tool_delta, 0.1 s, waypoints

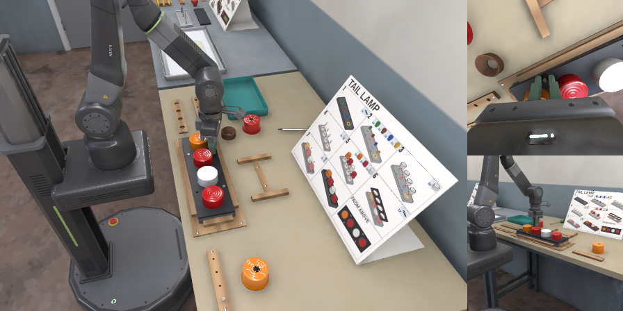R -65 712 787, 0 100 0, -12 0 -99, 15. Base. Camera 760, 0 69 73, 100 0 0

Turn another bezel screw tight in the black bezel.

R499499501500500501485 B501500500
